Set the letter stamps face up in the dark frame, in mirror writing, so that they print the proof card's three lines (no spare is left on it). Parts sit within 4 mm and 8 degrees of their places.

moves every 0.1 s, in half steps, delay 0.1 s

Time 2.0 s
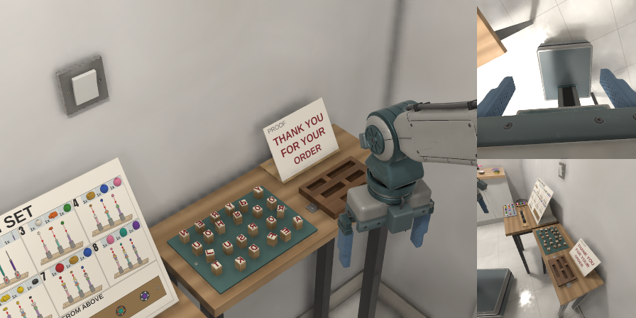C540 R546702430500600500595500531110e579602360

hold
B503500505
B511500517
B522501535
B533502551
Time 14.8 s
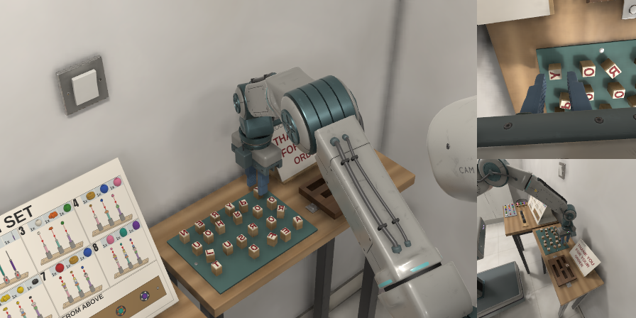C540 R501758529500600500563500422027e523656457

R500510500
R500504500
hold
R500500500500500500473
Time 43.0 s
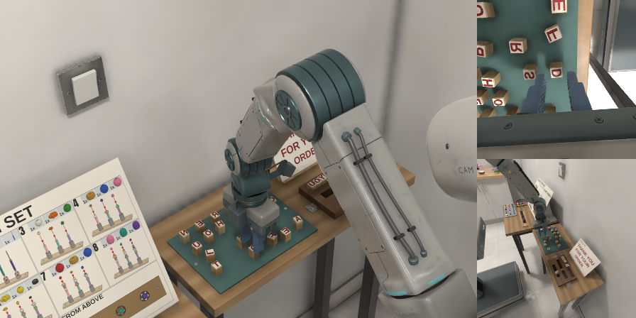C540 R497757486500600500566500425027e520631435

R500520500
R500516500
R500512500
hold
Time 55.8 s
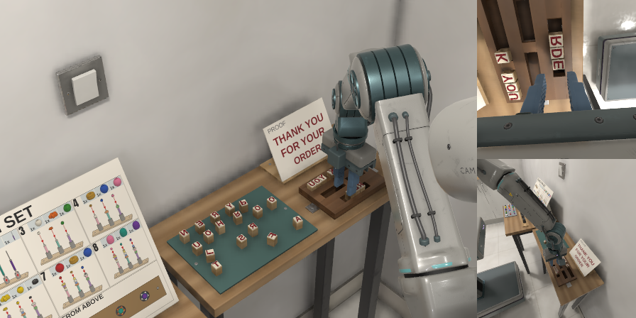C540 R546754523500600500563500422027e547641456

R406486472
R393494466
R388498465
R388500465
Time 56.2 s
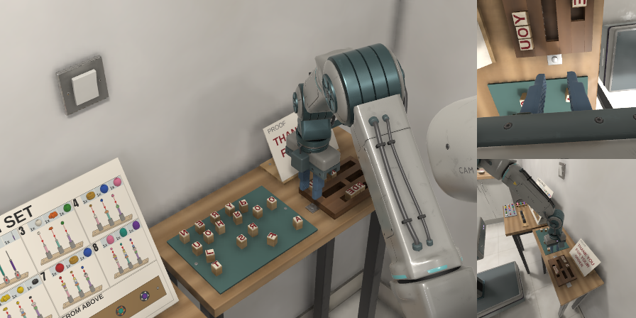C540 R526751518500600500563500422027e537638451

R389500467
R391500466
R390500465
R390500465
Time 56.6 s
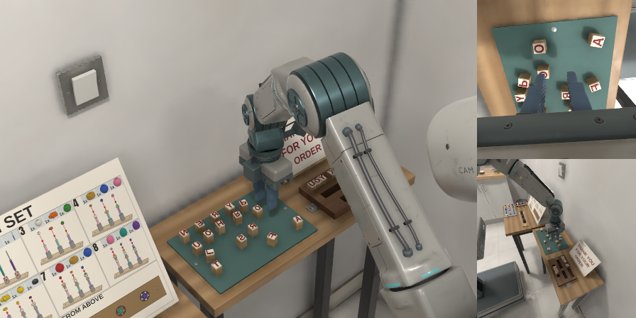C540 R502751511500600500563500422027e525639446

R389500467
R391500466
R396502469500500500500
R412510471e459526488
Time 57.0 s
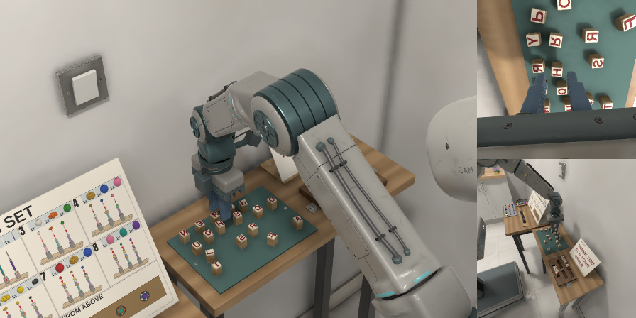C540 R479751504500600500563500422027e513642441

R429520478e467528493
R454522485e476524498
R470518490500500500500e485516499
R488510496
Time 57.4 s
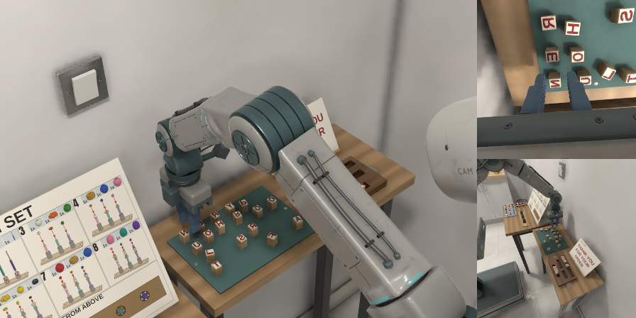C540 R465755500500600500563500422027e505648439

hold
hold
hold
R500508500
R501518502
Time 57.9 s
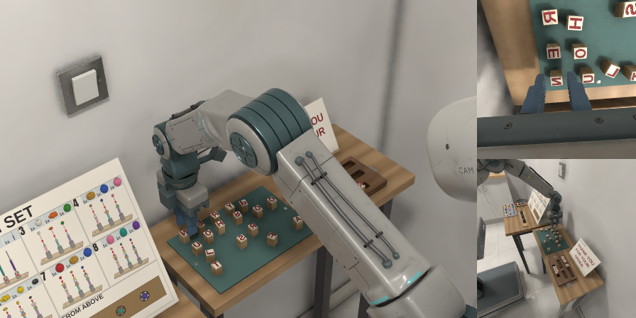C540 R464756500500600500563500422027e504649439

R501520502
R501518502
R500512500
R500506500
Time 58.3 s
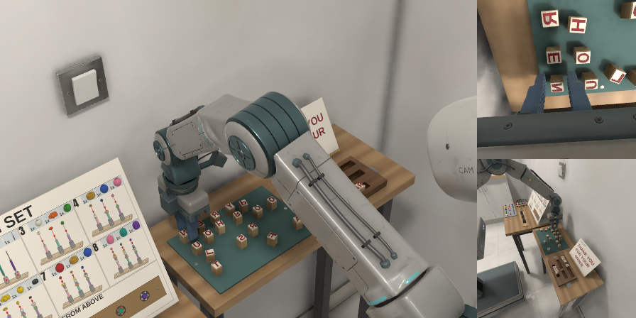C540 R464760500500600500563499422027e504651440

hold
R500500500500500500473
hold
hold
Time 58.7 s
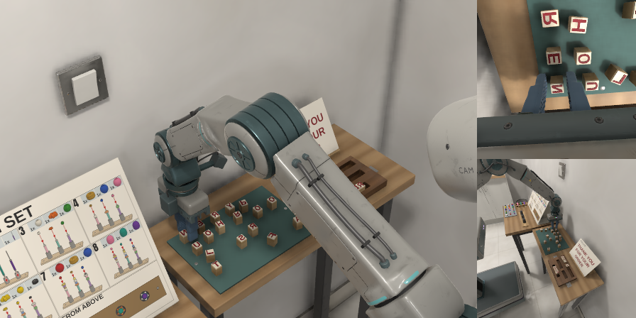C540 R464761500500600500563500422016e503651441

hold
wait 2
R500478500
R503456501
R514450508
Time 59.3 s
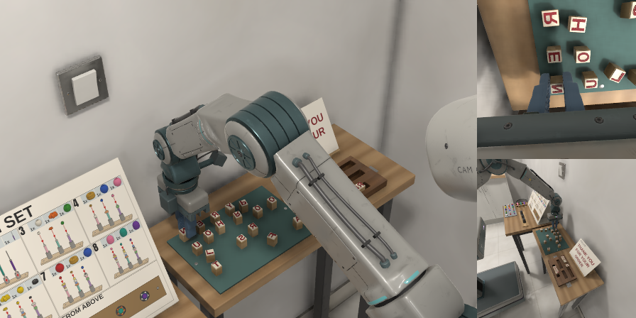C540 R464758500500600500563500422016e504650440

R527462515
R552476530
R573486541
R587494548
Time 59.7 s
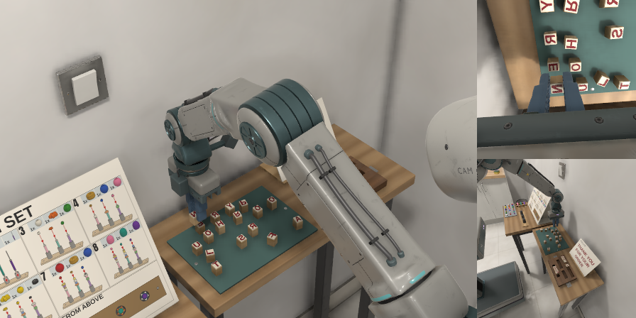C540 R472750504500600500563500422016e508645440

R591498553
R591500553
R591500553
R593500553
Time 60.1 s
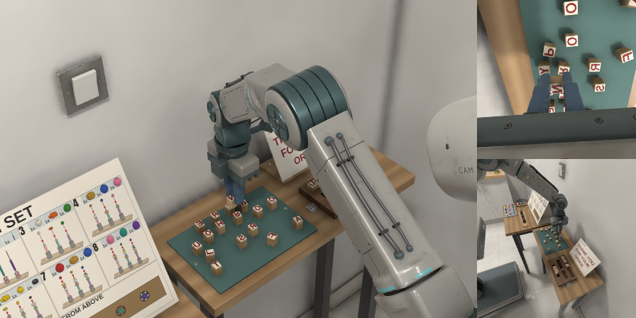C540 R492750515500600500563500422016e517644446

R593500553
R592500551
R592500551
R591500553
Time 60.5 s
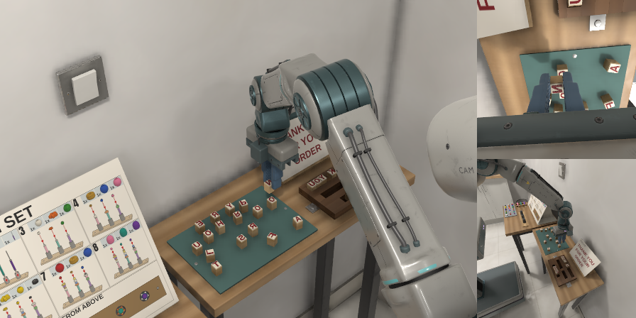C540 R511750526500600500563499422016e527646453

R591500553
R593500553
R593500553
R587502550
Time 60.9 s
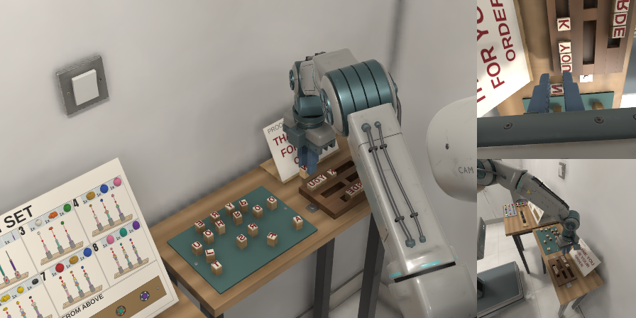C540 R531750537500600500563499422016e537650459

R579506545
R560514535
R541522523
R519526512
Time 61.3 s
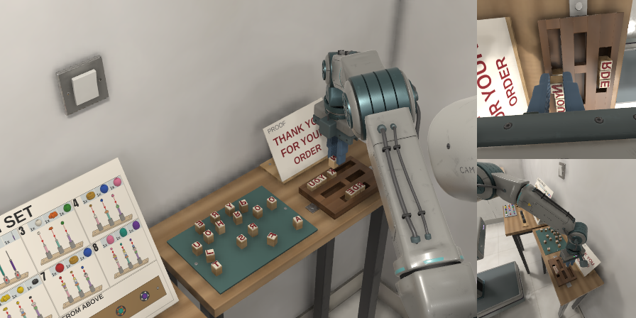C540 R546752545500600500563499422016e547657465

R506524504
R500514500
hold
hold
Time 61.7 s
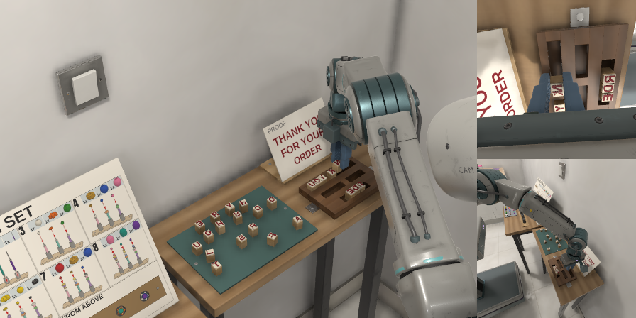C540 R548756546501600500563500422016e548661467

hold
R500502500
R500506500
R500510500
R499510498
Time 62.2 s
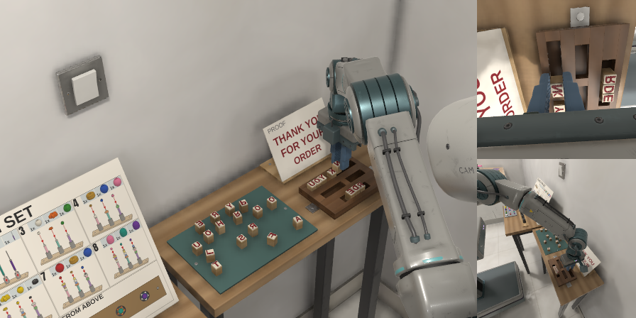C540 R548757546501600500563500422016e548661467

R499510498501500502500
R497510499
R500512500
R497512499
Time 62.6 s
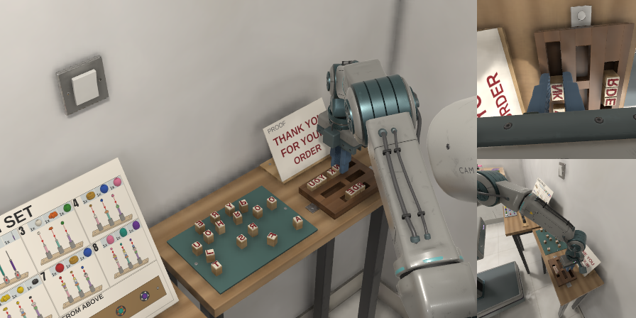C540 R548759546500600500563500422016e548662467

hold
R499502498
hold
hold
R500502500500500500511
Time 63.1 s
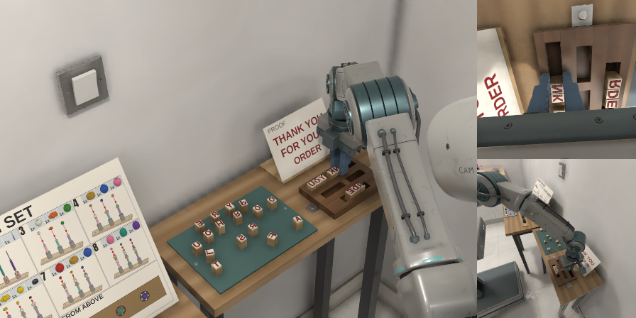C540 R547760546500600500563500422016e548662467

R500500500
hold
hold
hold
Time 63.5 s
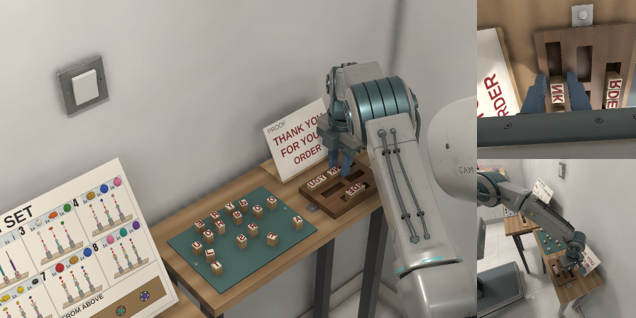C540 R547760546500600500563500422027e548662467

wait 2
R499482498500502500500
R495464493499504498500
R485458478499506498500
R474468459500508500500
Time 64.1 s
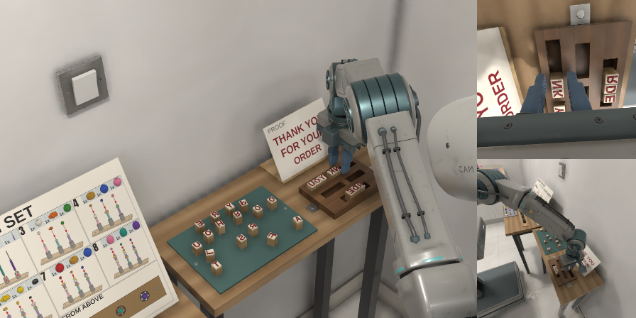C540 R547757545500600500562500421027e547660466

R463476441500510500500
R455484425500510500500
R447494417500510500500
R446498414500510500500
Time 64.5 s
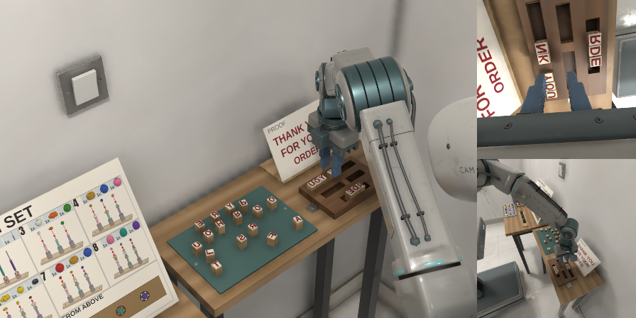C540 R540751534500600500556500417027e542647459

R447500415498510501500
R450500418498510501500e476460458
R456510429497510499500e478472465
R465518443499510498500
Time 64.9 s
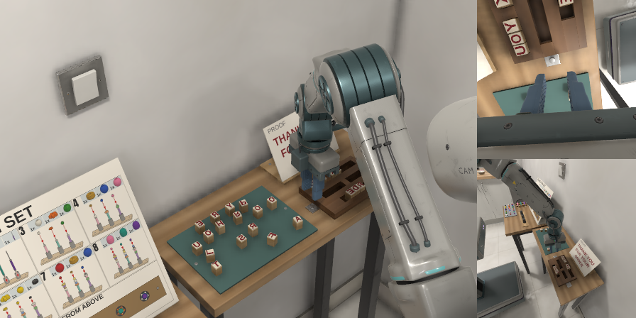C540 R528751516500600500550500413027e535637449

R475522462500510500500
R485518478500510500500
R494510489
hold
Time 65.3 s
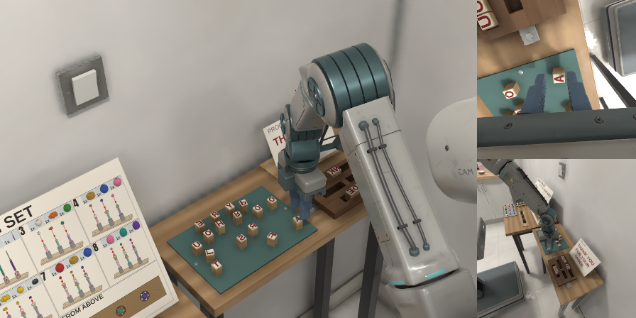C540 R522755507500600500543500410027e531635446

hold
hold
R502510499
R502520499
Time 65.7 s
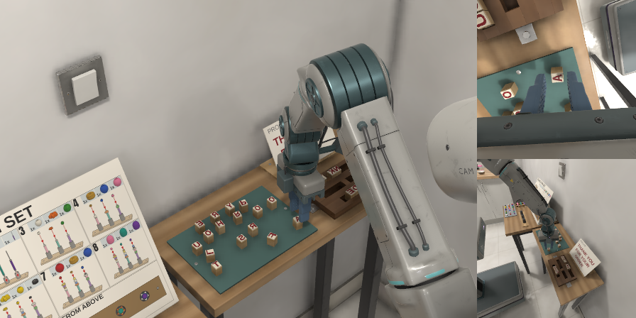C540 R522756507500600500543500409027e531635445

R502522499
R500518500
R499512498
hold
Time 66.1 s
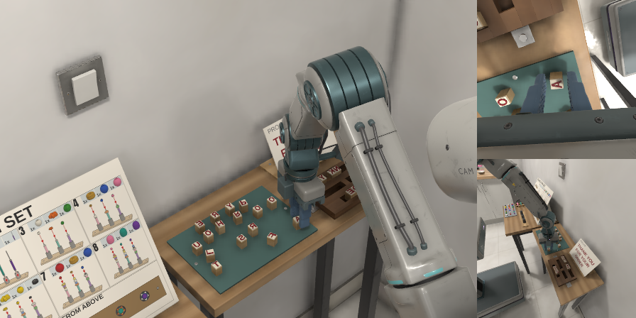C540 R522760506501600500542500409027e530637447

R500502500
R500500500499500503473
hold
R500500500500500500500
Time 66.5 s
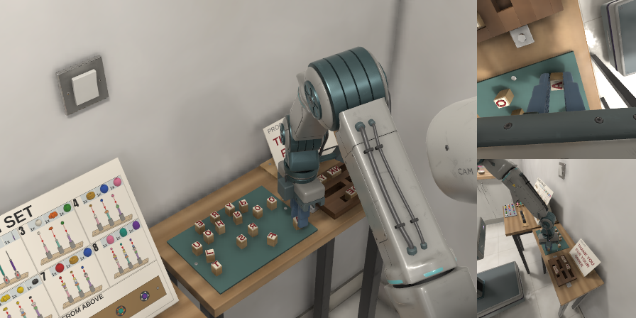C540 R522761506500600500542500409016e531638448

hold
hold
hold
R500478500
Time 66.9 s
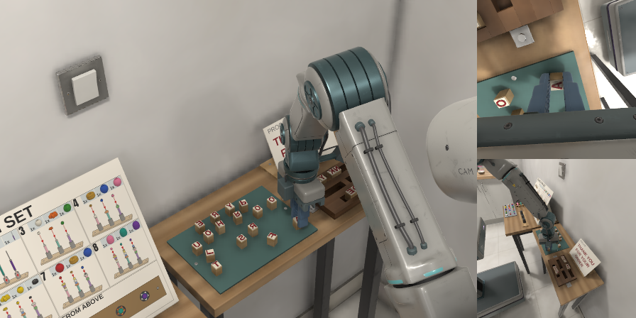C540 R522761506500600500542500409016e531638448

R501456502
R509450512500496500500
R519462527500492500500
R534476551500490500500
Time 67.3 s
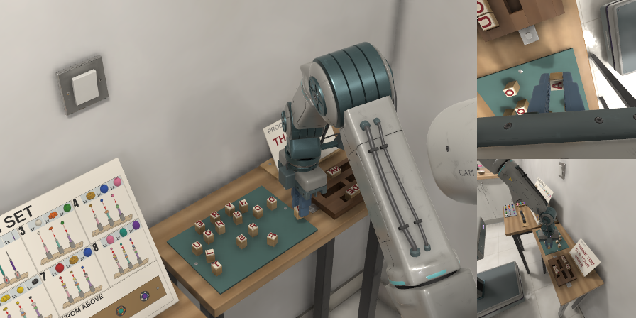C540 R523753508500600500544500410016e532634445

R545486568500490500500
R552494581500490500500
R554500586500488500500
R557502588500488500500
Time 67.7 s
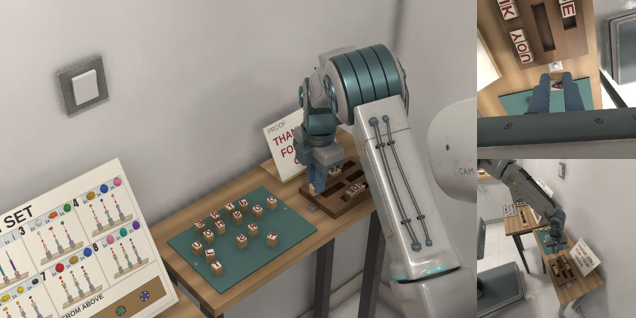C540 R533750523500600500551500414016e537639451

R556502586500490500500
R555502582502490499500
R550506575502490499500
R539514558503490501500
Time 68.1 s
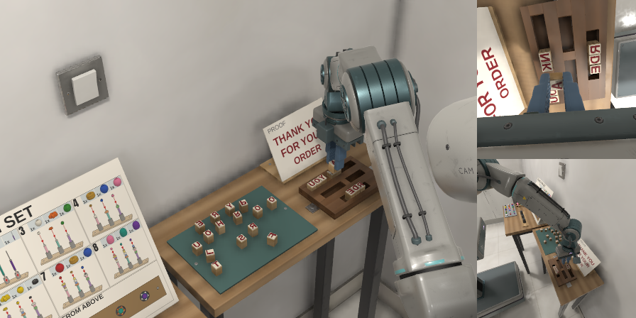C540 R545750541500600500558500418016e545651461

R526522539501490502500
R512524519
R502524506
R500516500
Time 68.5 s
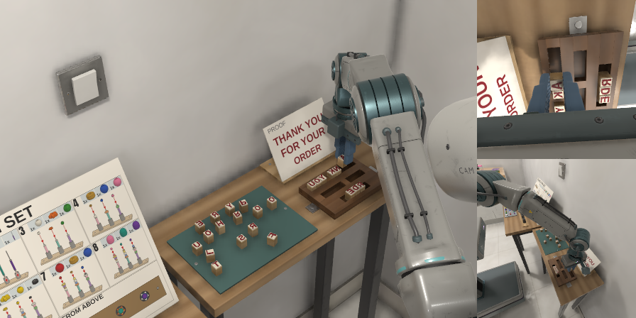C540 R550755548499600500562500422016e550661467

hold
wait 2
R500502500
R498506501
R498510501499498498500
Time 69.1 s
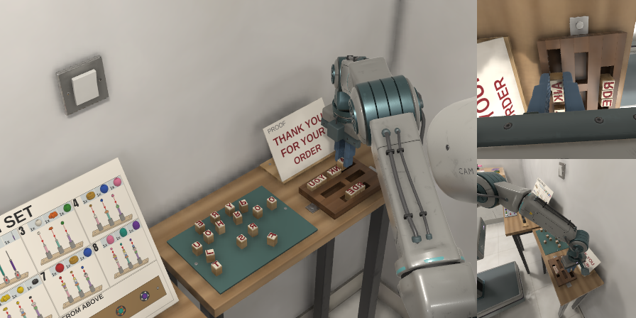C540 R550756548500600500562500422016e550662468

R500510500
R499510498
R499512498
R499512498
